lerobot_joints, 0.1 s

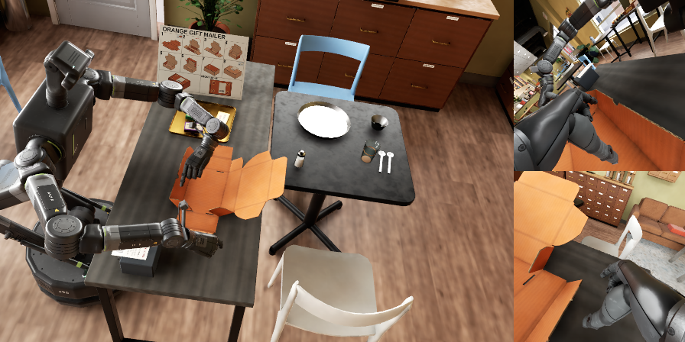R joints 112 54 -114 83 101 -34 31, 642 -278 52, -1 38 -93, 100 3 0, 58, tips 15 -3 125, 15 96 125, 6 43 74, -10 41 66, -21 39 60. L joints 85 23 -71 69 123 -79 -75, 523 5 59, -9 -26 -96, 41 87 -28, 71, tips 15 12 123, 15 -104 124, 6 -44 74, -10 -40 66, -22 -39 59. Torso joints 173. Base. Camera 738 -1106 1385, 2 67 -74, 99 11 13
{"right_j1.pos": 112.1, "right_j2.pos": 54.5, "right_j3.pos": -114.3, "right_j4.pos": 83.1, "right_j5.pos": 100.9, "right_j6.pos": -34.0, "right_j7.pos": 30.8, "right_grip.pos": 60, "right_thumb_x.pos": 14.6, "right_thumb_y.pos": -3.1, "right_thumb_z.pos": 124.6, "right_index_x.pos": 14.5, "right_index_y.pos": 96.3, "right_index_z.pos": 125.4, "right_middle_x.pos": 6.1, "right_middle_y.pos": 43.3, "right_middle_z.pos": 73.9, "right_ring_x.pos": -9.8, "right_ring_y.pos": 40.6, "right_ring_z.pos": 66.1, "right_little_x.pos": -20.9, "right_little_y.pos": 38.7, "right_little_z.pos": 59.8, "left_j1.pos": 85.4, "left_j2.pos": 22.7, "left_j3.pos": -71.1, "left_j4.pos": 68.9, "left_j5.pos": 122.6, "left_j6.pos": -79.1, "left_j7.pos": -74.6, "left_grip.pos": 74, "left_thumb_x.pos": 14.9, "left_thumb_y.pos": 12.4, "left_thumb_z.pos": 122.9, "left_index_x.pos": 14.9, "left_index_y.pos": -104.1, "left_index_z.pos": 124.2, "left_middle_x.pos": 6.2, "left_middle_y.pos": -43.5, "left_middle_z.pos": 74.2, "left_ring_x.pos": -9.9, "left_ring_y.pos": -40.3, "left_ring_z.pos": 65.7, "left_little_x.pos": -21.7, "left_little_y.pos": -38.8, "left_little_z.pos": 59.1, "t1.pos": 172.6, "forward.pos": 0.0, "left.pos": 0.0, "turn_left.pos": 0.0}

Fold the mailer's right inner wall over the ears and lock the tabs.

{"right_j1.pos": 107.2, "right_j2.pos": 54.1, "right_j3.pos": -110.6, "right_j4.pos": 78.9, "right_j5.pos": 108.5, "right_j6.pos": -32.5, "right_j7.pos": 24.2, "right_grip.pos": 60, "right_thumb_x.pos": 14.6, "right_thumb_y.pos": -3.0, "right_thumb_z.pos": 124.6, "right_index_x.pos": 14.5, "right_index_y.pos": 96.2, "right_index_z.pos": 125.5, "right_middle_x.pos": 6.1, "right_middle_y.pos": 43.2, "right_middle_z.pos": 73.9, "right_ring_x.pos": -9.8, "right_ring_y.pos": 40.6, "right_ring_z.pos": 65.4, "right_little_x.pos": -20.6, "right_little_y.pos": 38.6, "right_little_z.pos": 59.8, "left_j1.pos": 85.7, "left_j2.pos": 15.6, "left_j3.pos": -70.7, "left_j4.pos": 57.1, "left_j5.pos": 129.8, "left_j6.pos": -93.2, "left_j7.pos": -87.4, "left_grip.pos": 74, "left_thumb_x.pos": 14.9, "left_thumb_y.pos": 12.2, "left_thumb_z.pos": 122.6, "left_index_x.pos": 14.9, "left_index_y.pos": -105.3, "left_index_z.pos": 123.8, "left_middle_x.pos": 6.2, "left_middle_y.pos": -43.5, "left_middle_z.pos": 74.8, "left_ring_x.pos": -10.0, "left_ring_y.pos": -40.4, "left_ring_z.pos": 65.7, "left_little_x.pos": -21.5, "left_little_y.pos": -38.8, "left_little_z.pos": 59.1, "t1.pos": 173.3, "forward.pos": 0.0, "left.pos": 0.0, "turn_left.pos": 0.0}
